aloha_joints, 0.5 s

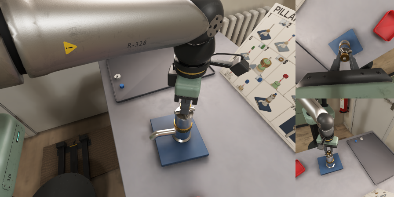R joints 31 52 50 69 -39 75 -130, 674 -58 179, 0 0 -100, -55 -84 0, 27. Torso joints 481. Base. Camera 527 -292 530, 13 63 -76, 95 -31 -9
[0.533, 0.911, 0.864, 1.196, -0.674, 1.314, -2.272, 0.24, 0.481, 0.000, 0.000, 0.000]

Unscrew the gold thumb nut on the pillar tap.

[0.534, 0.911, 0.866, 1.197, -0.675, 1.314, -2.287, 0.38, 0.481, 0.000, 0.000, 0.000]
